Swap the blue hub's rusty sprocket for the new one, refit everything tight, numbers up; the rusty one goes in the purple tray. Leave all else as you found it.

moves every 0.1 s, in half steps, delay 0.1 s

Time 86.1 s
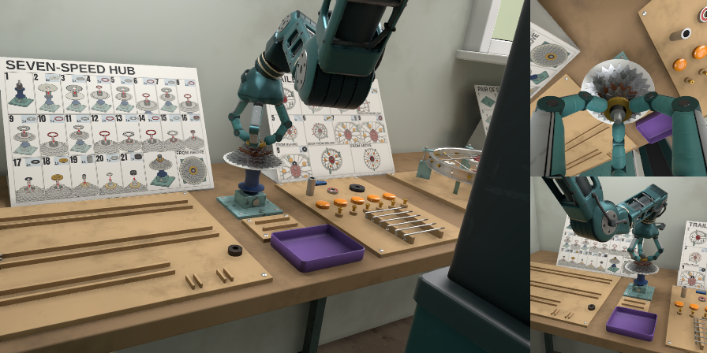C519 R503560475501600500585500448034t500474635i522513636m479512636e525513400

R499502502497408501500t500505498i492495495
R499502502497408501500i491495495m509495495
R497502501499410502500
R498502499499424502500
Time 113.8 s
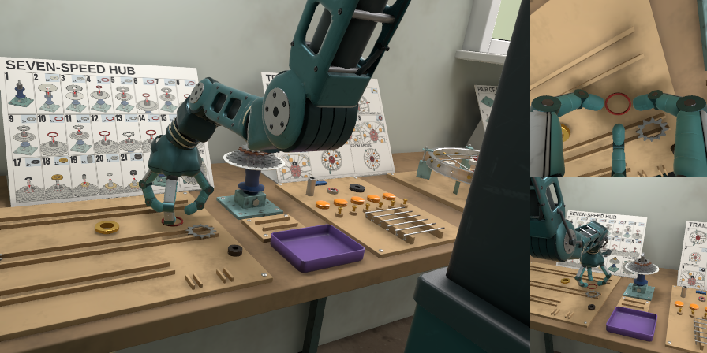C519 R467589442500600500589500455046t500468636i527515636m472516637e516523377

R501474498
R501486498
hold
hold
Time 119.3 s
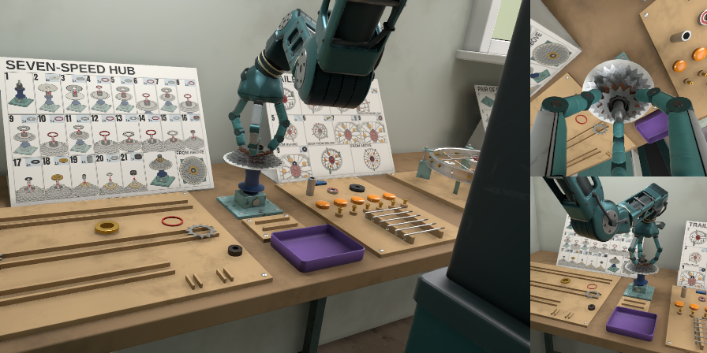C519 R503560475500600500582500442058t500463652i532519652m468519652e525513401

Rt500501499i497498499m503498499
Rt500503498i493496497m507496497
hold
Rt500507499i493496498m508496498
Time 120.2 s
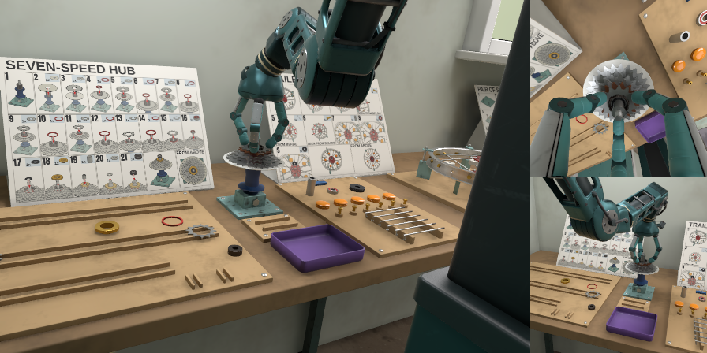C519 R503559476500600501581500442044t500471651i527516652m473515652e525513401

R500502500t500508497i487492495m513493495
R500498500
R500492500
R500480500
R500468500
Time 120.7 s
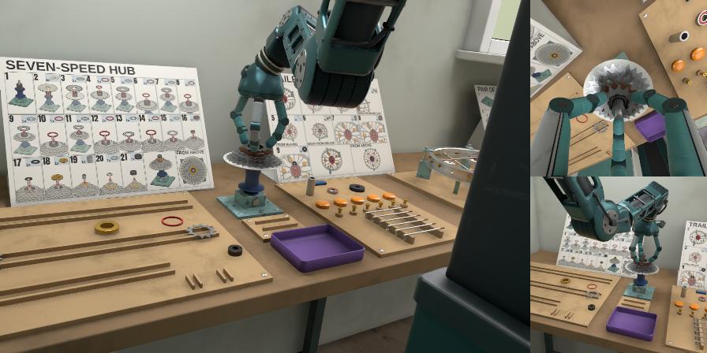C519 R503558475500600500581500442044t500471651i527515652m473515652e525513401

R500458500
R500456500
R500458500
R500466500
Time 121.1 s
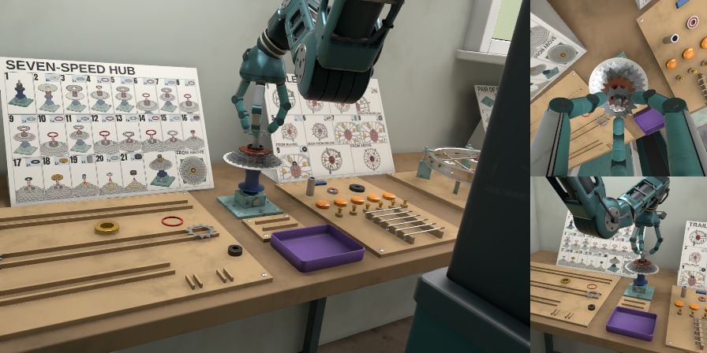C519 R503549476500600501582500442044t500471651i527515652m473515652e525512402

R500474500
hold
hold
hold
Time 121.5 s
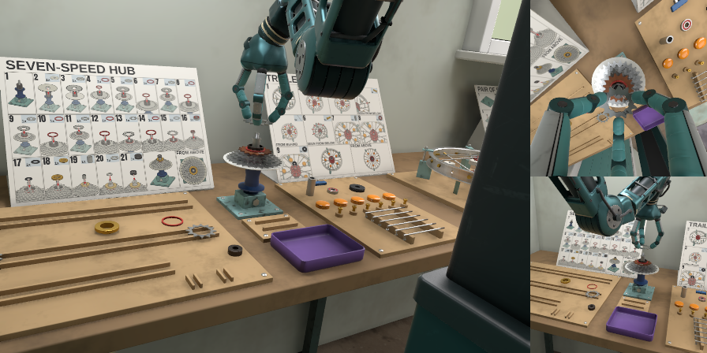C519 R503545475500600500582500442044t500471651i527515652m473515652e525510404

hold
R492498489
R482498475500498500500
R465504454500494500500
R451508435500490500500
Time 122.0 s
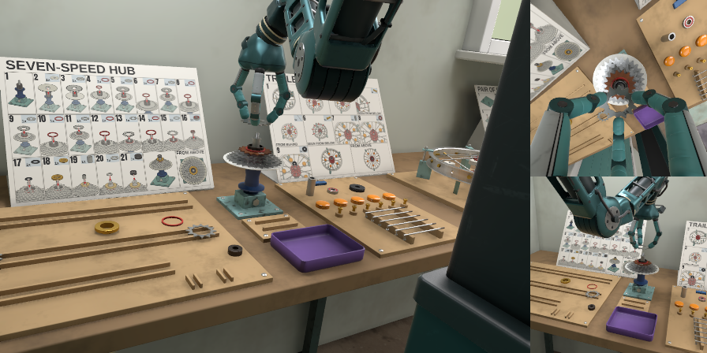C519 R501544473500600500582500442044t500471651i527515652m473515652e524512402

R444518423500490500500
R441528419500490500500
R440540421497490501500
R443548424497490501500
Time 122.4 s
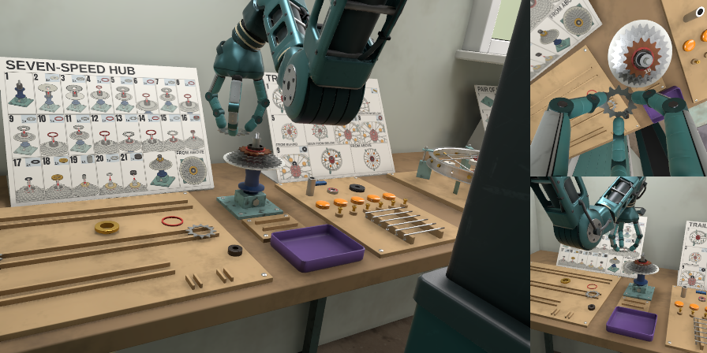C519 R490548458500600501586500449044t500471651i527515652m473515652e520519390

R447556429500490500500
R449562430500490500500
R450566433499492502500
R451570434499492502500
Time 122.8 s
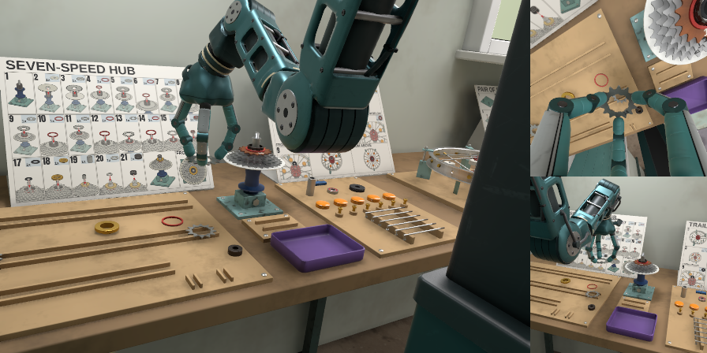C519 R478560442501600500589499455044t500471651i527515652m473515652e519524377

R453570434500492500500
R454570437500492500500
R459564444499492502500
R467556455499494502500
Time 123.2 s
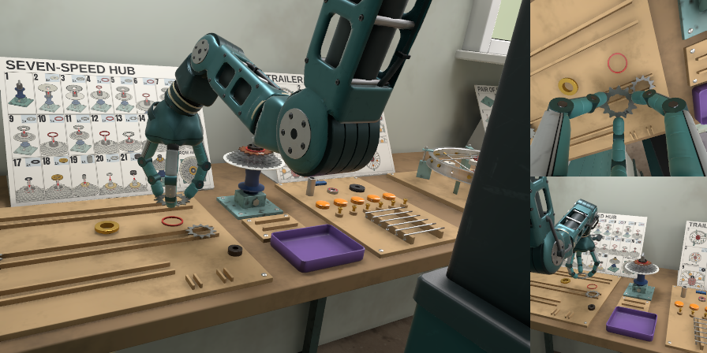C519 R468575428501600500592499461044t500471651i527515652m473515652e520527367

R478544473
R490534485
R497526494
R499522497502498501500
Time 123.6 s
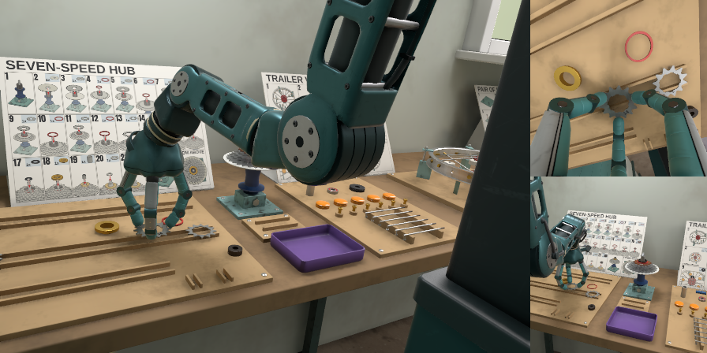C519 R462585421501600500593499463044t500471651i527515652m473515652e521527364

R500514500t500504499i491495497m509495497
R500504500t500498500i499499499m501499499
Rt500494501i504502501m496502501
Rt500493501i505503501m495503501
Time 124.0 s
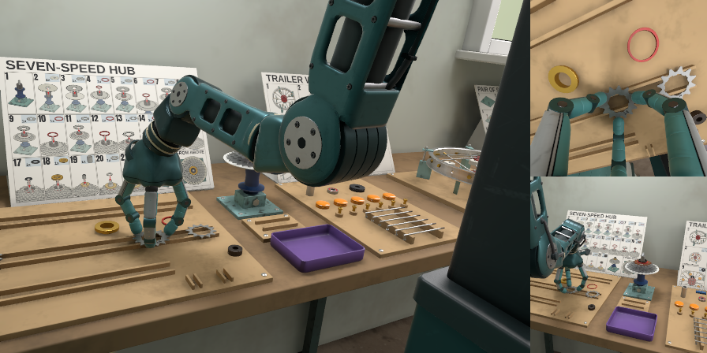C519 R462588420500600500593500464044t500471651i527515652m473515652e521527363

Rt500492501i505503501m495503501
Rt500497501m496502501
R500500500i501500500m499501500
R500498500t500501500
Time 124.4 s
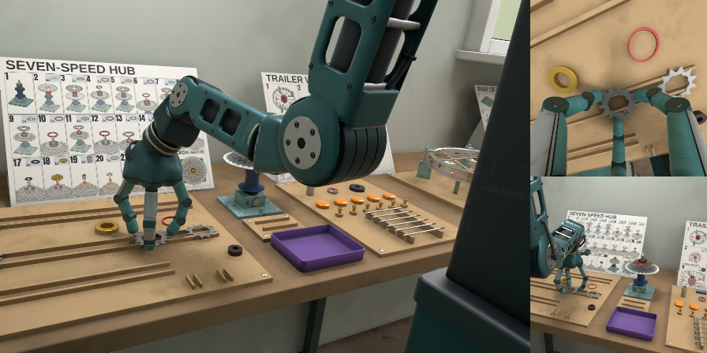C519 R462588420500600500593500464056t500463652i531518653m469518653e521527363

R500488500m501500500
R500478500
R500474500
R500476500
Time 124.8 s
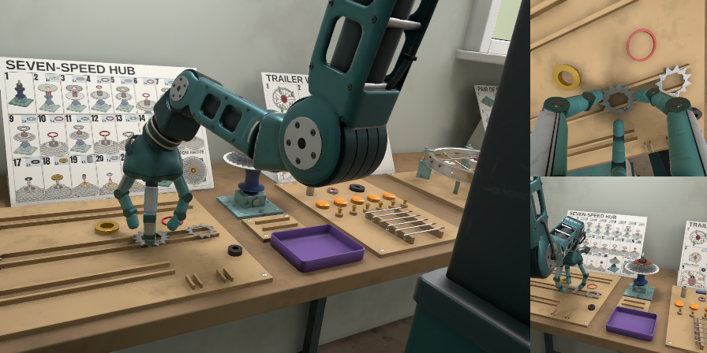C519 R462586420500600500593500464056t500464652i532518653m469518653e521528363

R500486500
hold
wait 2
Rt500493502i505503502m494503502
Rt500477504i519511503m481511503
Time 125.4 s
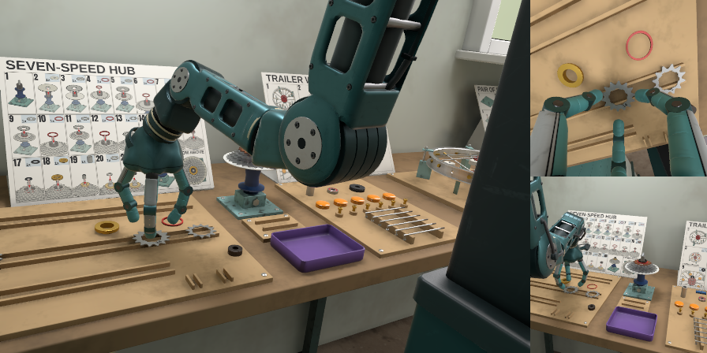C519 R462583420500600500593500464056t500464653i532518653m469518653e521527363

Rt500466503i532519502m467519502
Rt500464498i534520498m466520498
Rt500474496
hold
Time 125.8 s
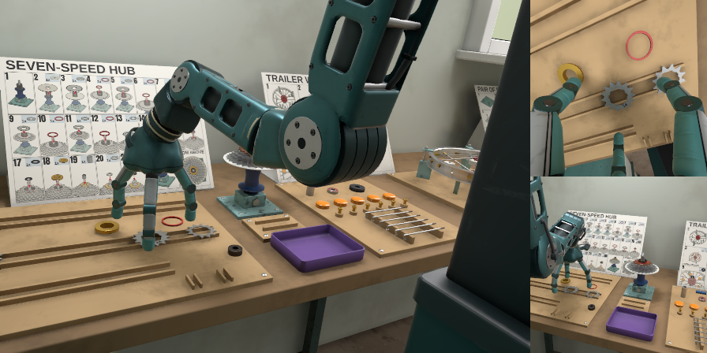C519 R462583420500600500593500464126t500429656i562536656m438536656e521527363

Rm496502498
hold
hold
R501496503t500506500i498499500m502499500
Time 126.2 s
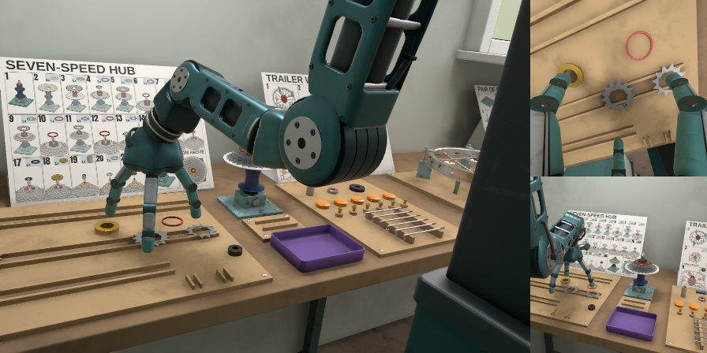C519 R462583420500600500593500464148t500415653i572542653m427542653e521527363

R503494506500502500500t500512500i494496500m507496500
R510490512t500511500i491495500m510494500
R514484516500502500500t500509499i491495499m510494499
R517478523500504500500t500506499i492495499m510495499
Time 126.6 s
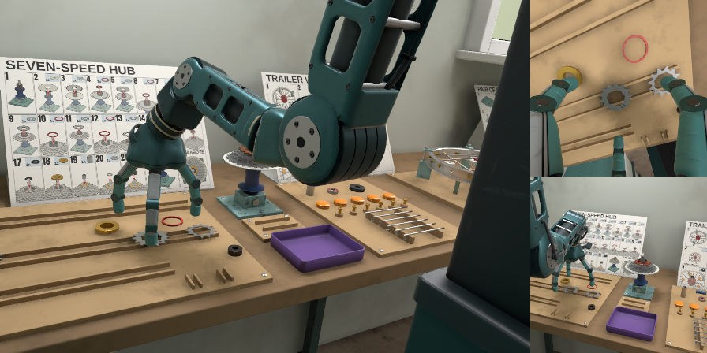C519 R464581422500600500593500463130t500427653i564537653m436537653e521527364

R521474529500504500500t500505500i491495499m510494500
R525468534498504499500t500505500i490494500m511494500
R526466536498506499500t500506500i489494500m511493500
R528464537500506500500t500507500i489494500m511494500
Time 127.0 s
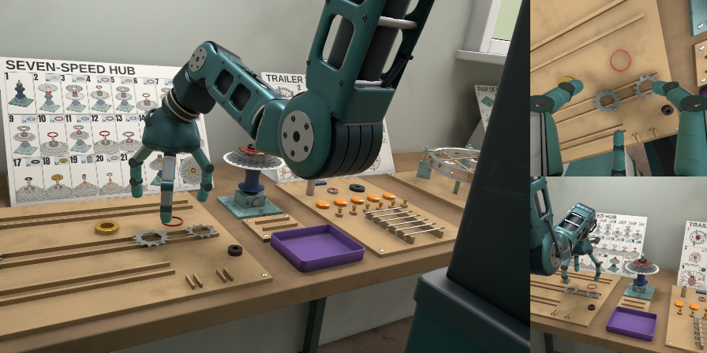C519 R468575429500600500592500460106t500435652i553530652m449529652e521527366

R528464537500506500500t500508500i490494500m511494500
R527464539500506500500t500508500i490494498m511494495
R529464540501506498500t500509500i490494493m510494491
R530464538501506498500t500509500i490494489m510494486
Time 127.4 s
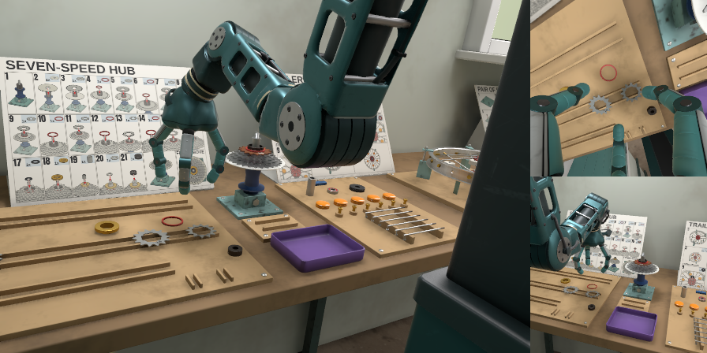C519 R474567437500600500590500456079t500445652i539523651m463521649e520526372

R528466537500506500500t500510499i489494487m506497492
R528466537500504500500t500512493i496498494m504498494
R530466538500504500500t500512489i497498495m503498497
R529468540500506500500t500512487i498499498m502499498
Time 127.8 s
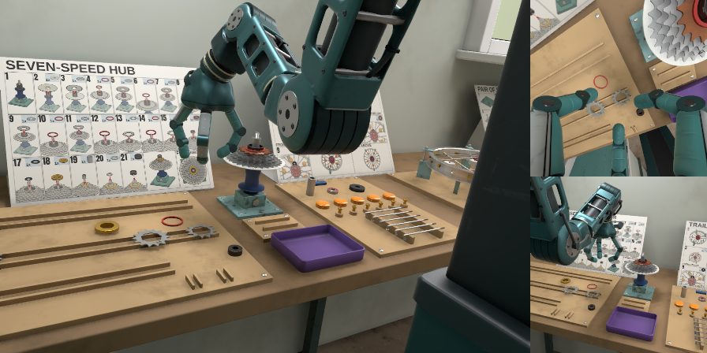C519 R481560445500600500588500452054t500459648i529516639m472516638e520524378

R529470540498506499500t500507496i497498497m502499498
R529470540498506499500t500498501i499500499m500500499
R530468541501506498500t500500498
R530470541501506498500t500502495
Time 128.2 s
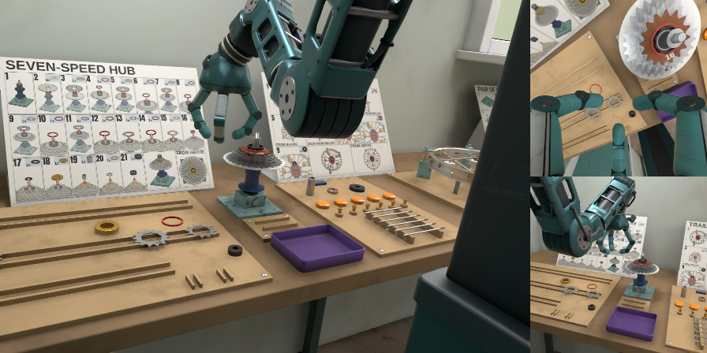C519 R487553454500600499586500448047t500466642i526515636m474515636e520521386

R532474542500506500500t500502499i496498499m504498499
R534478543500506500500t500499500i500500501m500500501
R533482545500508500500t500501499i499499500m501499500
R532488546500508500500i502501501m498501501
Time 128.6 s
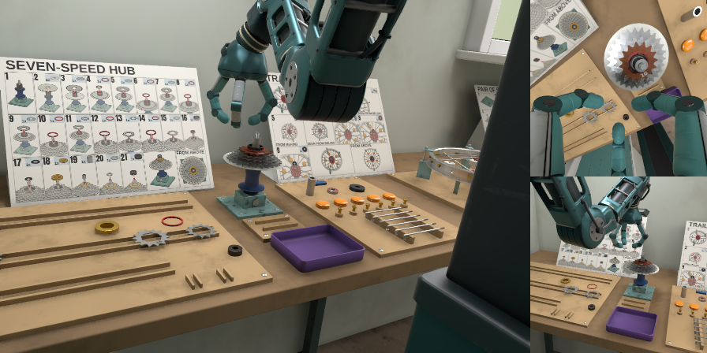C519 R494548463500600500583500445044t500467638i525514636m475515636e521517394

R533494545502506501500
R530502538503506499500
R523508533
R518516525500504500500
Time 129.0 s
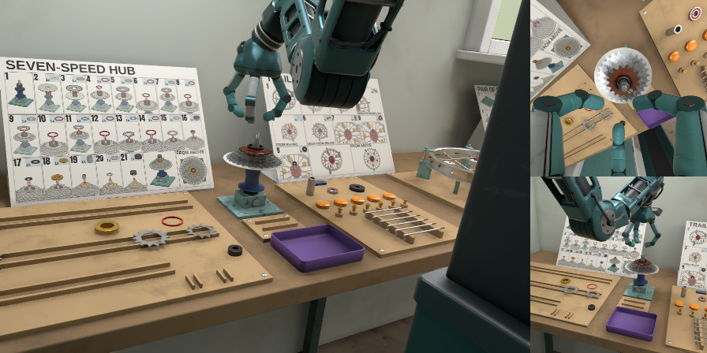C519 R501547472500600500580500441045t500469637i526515637m473515637e523513400

R511522517
R507530508
R504532502
R500534500
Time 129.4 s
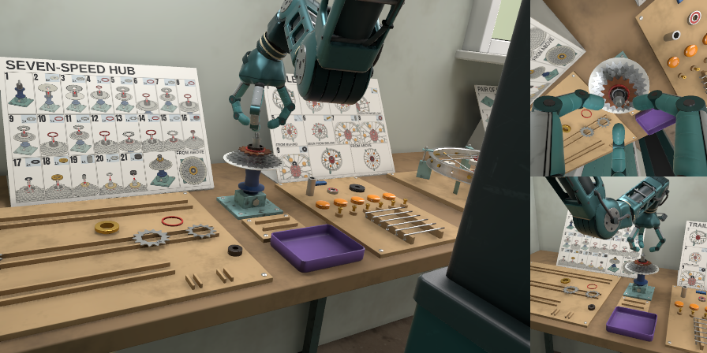C519 R503552476500600500580500439045t500469637i526515637m473515637e525512402

R500534500
R500532500
R500530500
R500524500
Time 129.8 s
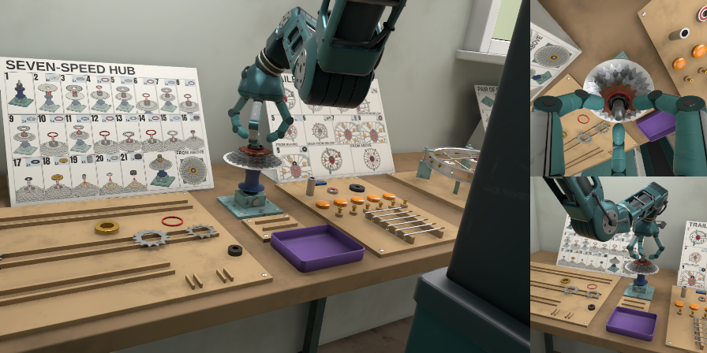C519 R503560476500600500580500439045t500469637i526515637m473515637e525513401

R500518500
R500514500
R499510497
hold
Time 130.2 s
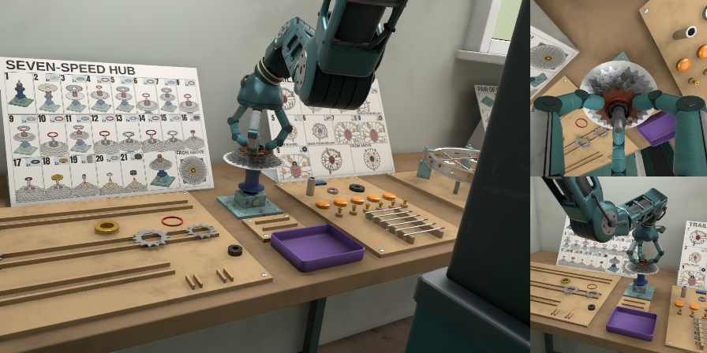C519 R503563476500600500580500440045t500469637i526515637m473515637e525513400

R500502500
hold
Rt500506500i496497500m504497500
hold
Rt500505500i496497500m504497500
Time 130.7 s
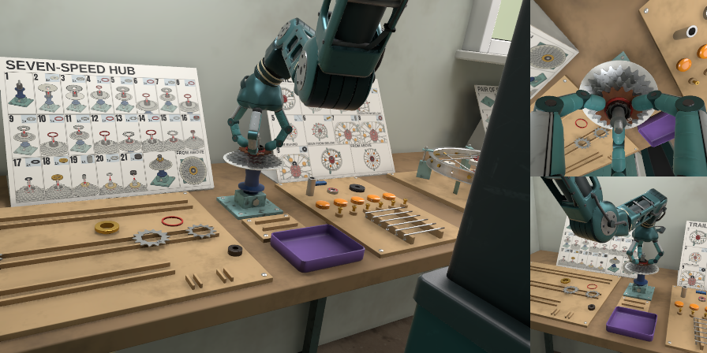C519 R503564475500600500580500439040t500472637i525514636m475514636e525514400

Rt500499500i499500500m501500500
Rt500501498i497498498m503498498
Rt500502498i496498497
R500500500t500503499i496497498m504498498
R500496500
R500490500t500504499i496497498
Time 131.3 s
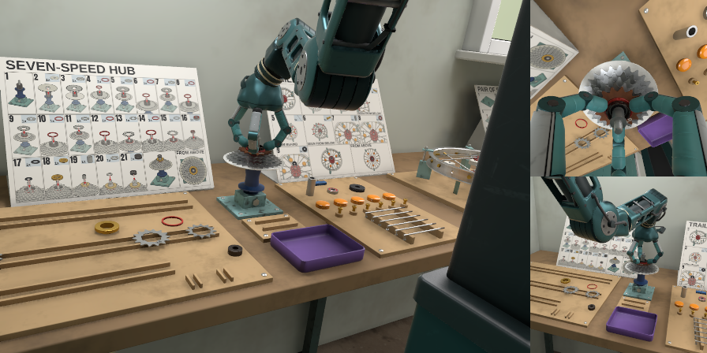C519 R503564475500600500580500439035t500474636i522513636m478513636e525514400

R500482500t500504498i495497498m505497498
R500470500t500505498i494496497
R500460500t500505497m506496497
R500452500t500506497i493495496m507496496
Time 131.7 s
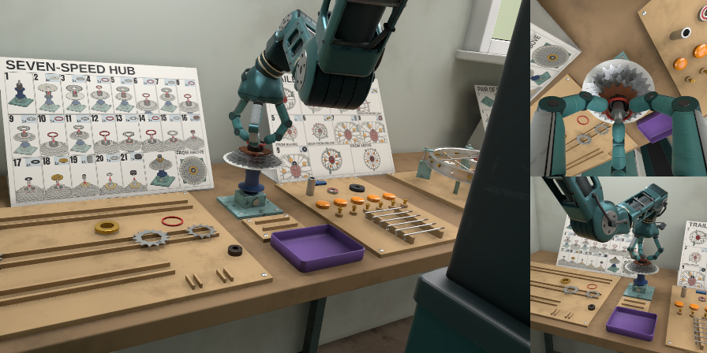C519 R503559475500600500580500440035t500474636i522513636m478513636e525513400

R500452500
R499458502i492495496m508495496
R500466500
R500478500
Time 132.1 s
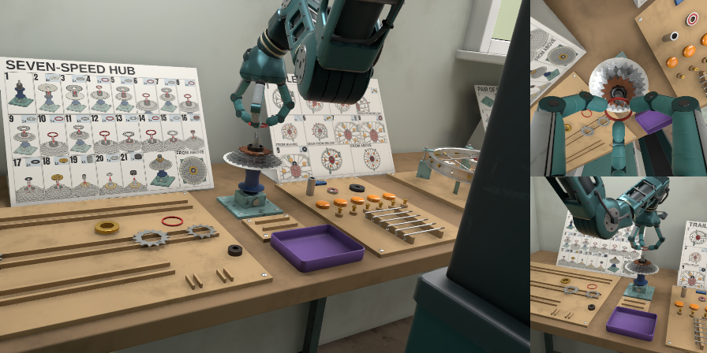C519 R503549476500600500580500439034t500474636i522513636m478513636e525512402

hold
R500498500
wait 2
R497500489500498500500
R491502475500494500500
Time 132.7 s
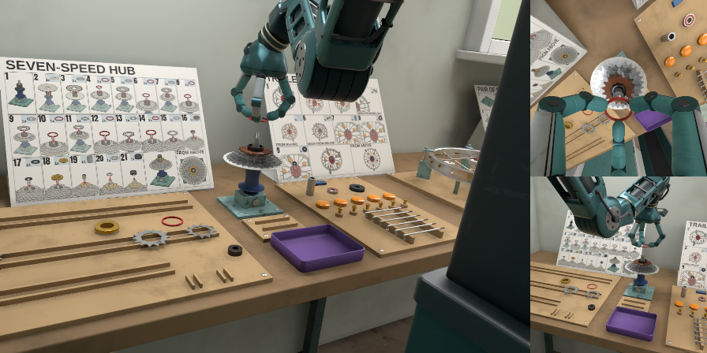C519 R503547475500600500580500439034t500474636i522513636m478513636e525511403

R484506453500486500500
R477512433500480500500i492494495m507495495
R470524416500476500500
R468536406498472499500
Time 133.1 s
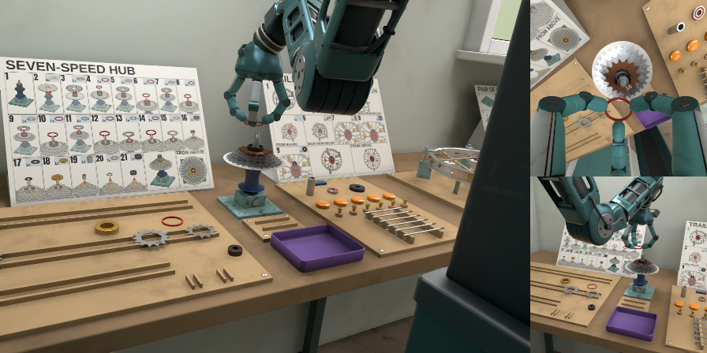C519 R500548466500600500585500447034t500474636i522513636m478513636e524516396

R469548404498472499500
R471554410500474500500i492494495m507495496
R471562414500474500500i492494495m507495496
R472566417497474501500i492494495m507495496
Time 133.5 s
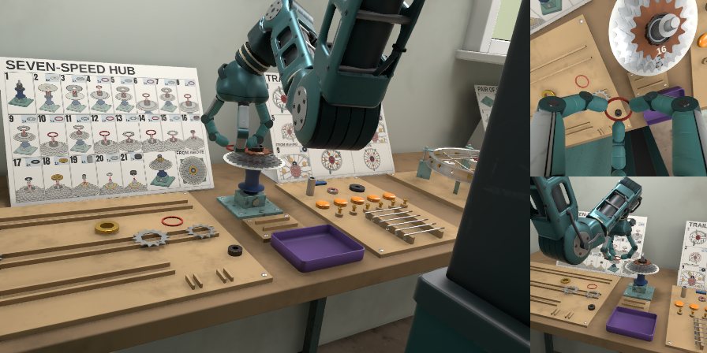C519 R493558446500600501594500465034t500474636i522513636m478513636e524524380

R472570420497476501500i492494495m507495496
R474572421500478500500i492494495m507495496
R474572421500478500500i492494495m507494496
R475570423499478502500i492494495m507494496
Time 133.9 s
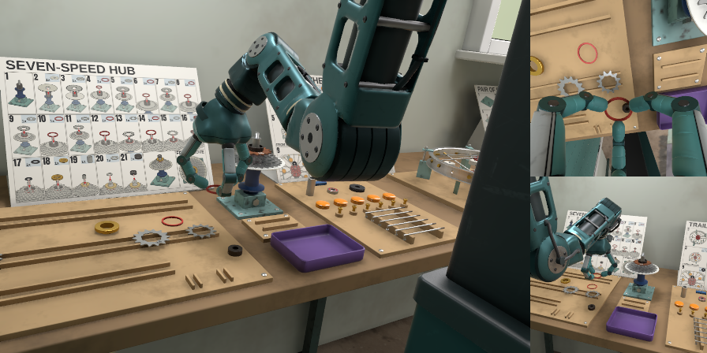C519 R487573429501600500599500483034t500474636i522513636m478513636e526528364

R478564434499480502500i492494495m507494496
R482556448499484502500i492494495m507494496
R490544468500490500500i492494495m507494496
R493534483i492494495m507494496
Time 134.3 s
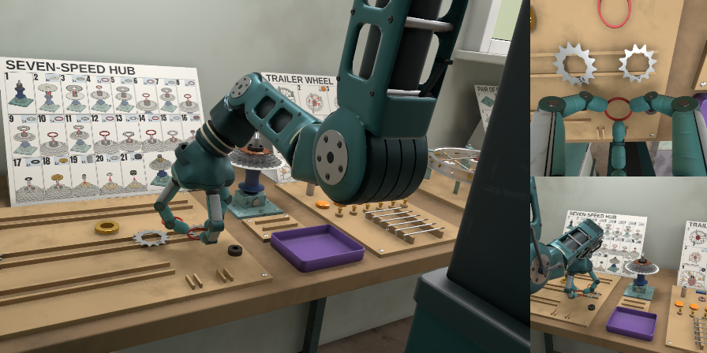C519 R483587414500600500600500498034t500474636i522513636m478513636e529529355

R498528492i493493495m507494495
R500524496499498502500t500505497i494495496m505496496
R501514498t500502499i498498499m502498499
Rt500499500i501500500m499500500
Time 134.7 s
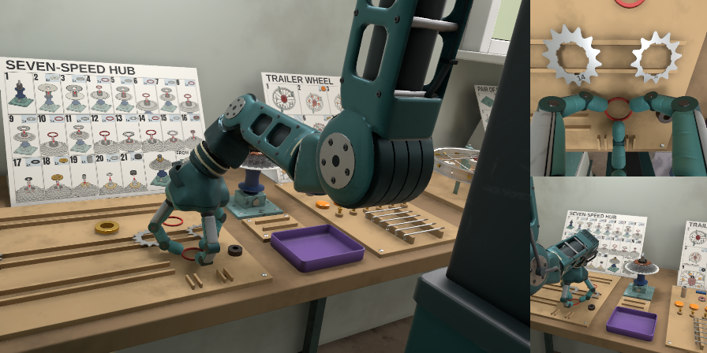C519 R482593411500600500600500500034t500474636i522513636m478513636e530529353

Rt500498500i501501500m499501500
Rt500497500i502501500m498501500
Rt500496500i504502500m496502500
hold
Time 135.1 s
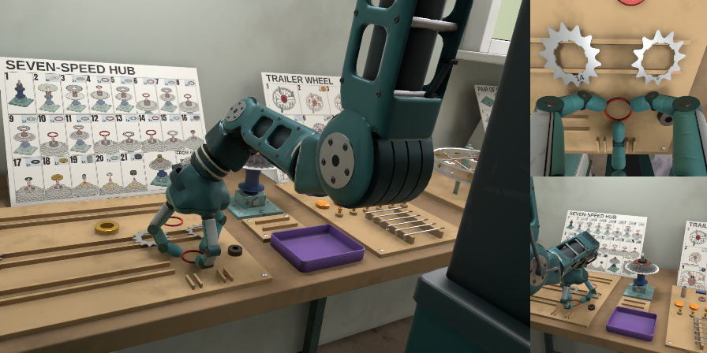C519 R482594411500600500600500500038t500472636i523513636m477513636e530529353

hold
R500498500
R499490502
R499478502
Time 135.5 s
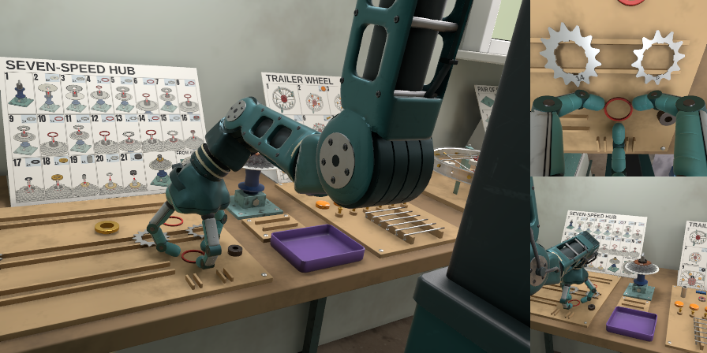C519 R482594411500600500600500500044t500469636i526515636m474515636e530529353

R500462500
R501452498
R501458498
R500472500
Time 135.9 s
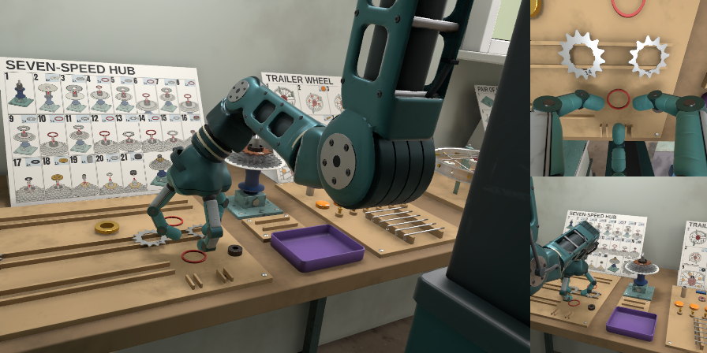C519 R482585411500600500600500500044t500469636i526515636m474515636e530529353

R500486500
hold
hold
hold
Rt500498502i502501502m498501502
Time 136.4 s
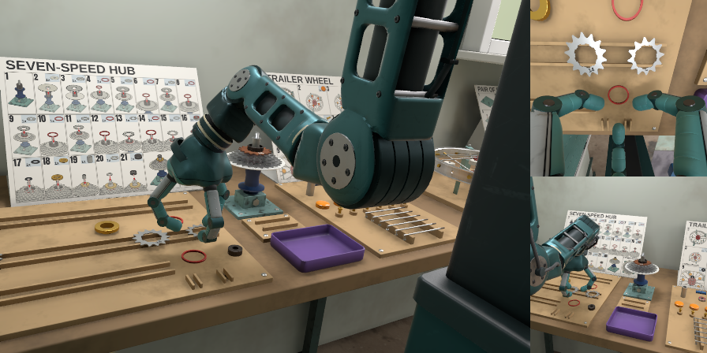C519 R482583411500600500600500500044t500469636i526515636m474515636e530529353

Rt500487511i512507511m488507511
Rt500470517i529516517m471516517
Rt500457513i537522513m463522513
Rt500465504i532519504m468519504
Rt500477499i520511499m480511499
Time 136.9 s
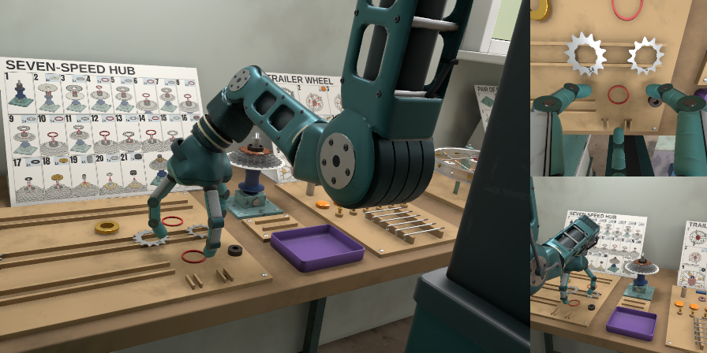C519 R482583411500600500600500500107t500438654i553531654m447531654e530529353

hold
Rt500496499
hold
R501498503t500511500i495497500m505497500
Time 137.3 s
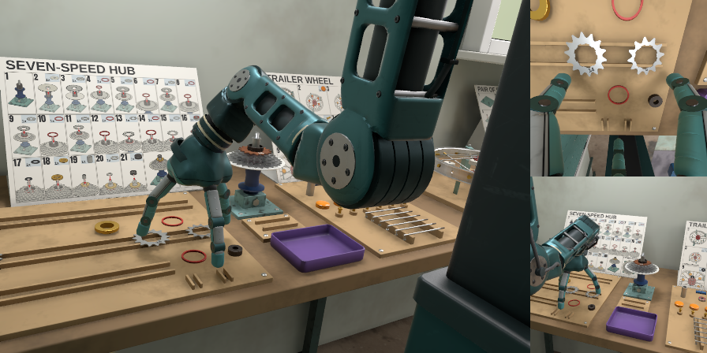C519 R482583411500600500600500500148t500416653i573542653m427542652e530529353

R501494507t500514500i490494500m510494500
R505486516500502500500i490494500m510494500
R509478525t500506500i491495500m509495500
R513470536t500504500i491495500m509495500
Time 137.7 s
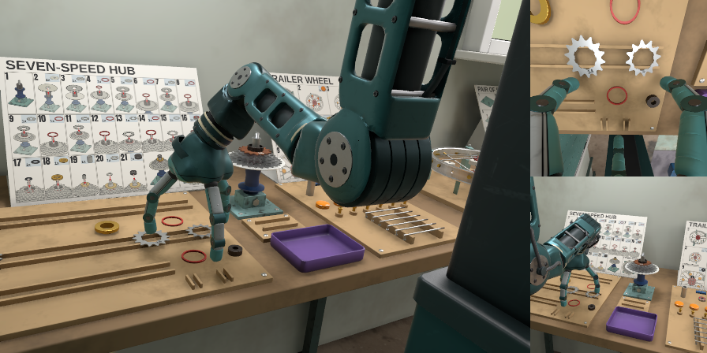C519 R482581413500600500600500500129t500429653i564537653m436537653e529529354

R514460546t500504500i491495500m510494500
R516456551500502500500t500505500i491495500m509495500
R517454554t500507500i491495500m510494500
R518454555501502498500t500508500i490494500m510494500
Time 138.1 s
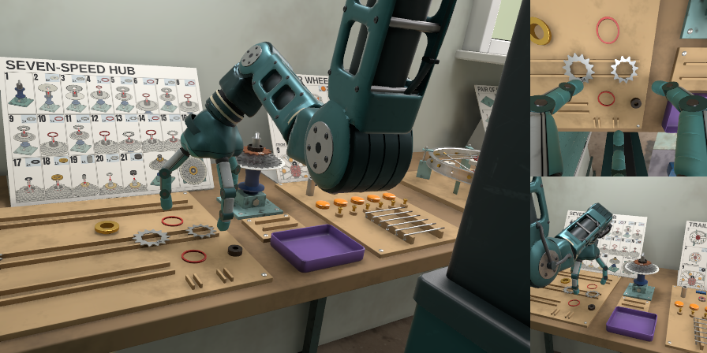C519 R485573422500600500600500499108t500435653i553531653m448530653e527528362

R519454553501502498500t500508500i490494500m510494500
R519454553500502500500t500508500i490494500m510494500
R518452555500502500500t500508500i496498500m504497500
R518454555t500508500i495497500m504497500
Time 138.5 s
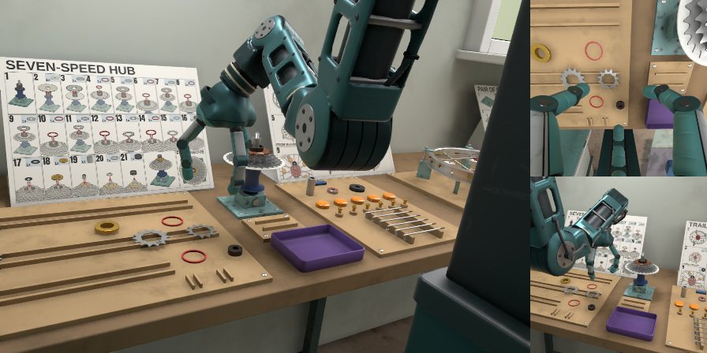C519 R489563434500600500600500497083t500445653i541524653m459523653e525526373

R518456555498502499500t500510500
R517458557500504500500t500502499i496497499m505497499
R517460557t500505499i491495498m509495498
R521462559t500501500i499500500m501500500
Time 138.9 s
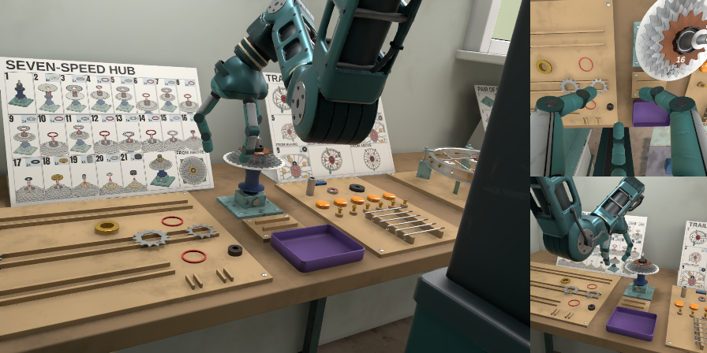C519 R493554446500600500600500496069t500455653i536521653m464521653e524521386

R520462560500502500500t500506499i496498499m503498499
R521468563t500502501i504502501m496503501
R520476565501502498500t500501500
R521486563501504498500
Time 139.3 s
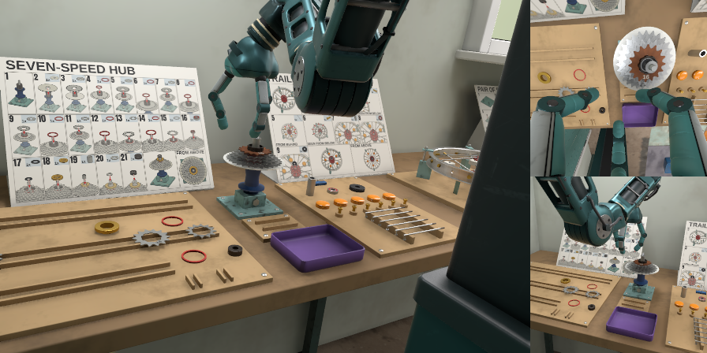C519 R498546459500600500600500494061t500459652i533519652m468519652e524514399

R520494560
R518506552
R513518539
R508530523
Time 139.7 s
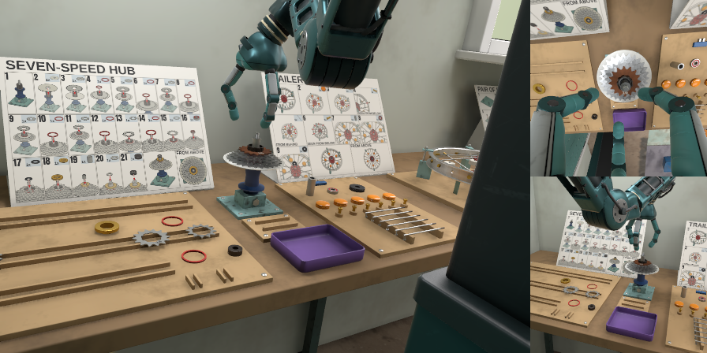C519 R502545472500600500600500493066t500458652i536521653m464521653e525507409

R503536511502502501500
R501542503
R500544500
R500538500
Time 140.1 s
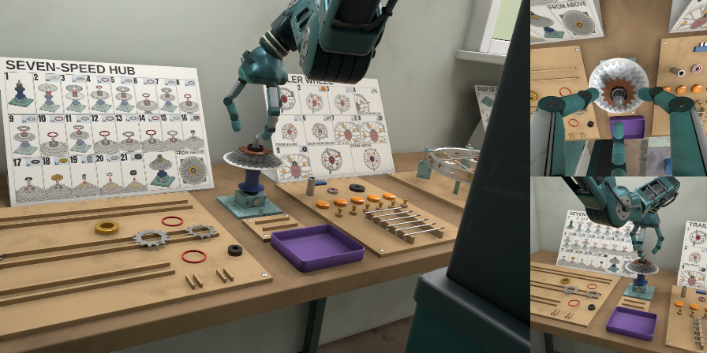C519 R503552476500600500600500492066t500458652i536521653m464521653e526506409

R500530500
R500524500
R500518500
R499512497
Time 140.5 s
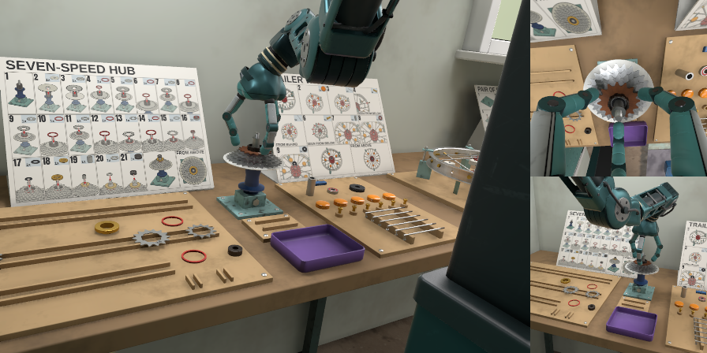C519 R503559476500600500600500492066t500458652i536521653m464521653e526507409

hold
R500500500
hold
Rt500505500i495497500m505497500
Rt500511500i490494500m510494500
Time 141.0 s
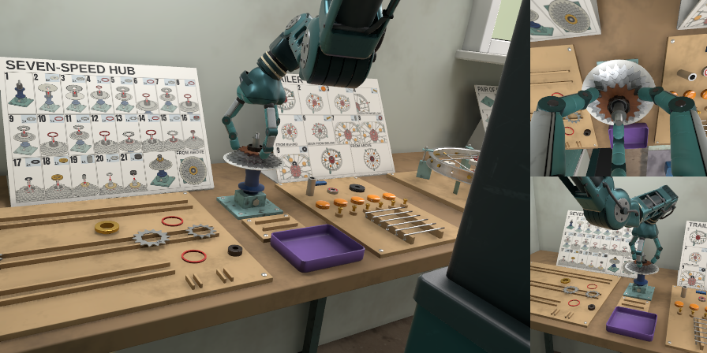C519 R503561475500600500600500492067t500458652i536521653m464521653e526507408

Rt500505501i496497500m504498500
Rt500502499i494497498m506497498
Rt500502498i493496497m507496497
Ri494497498
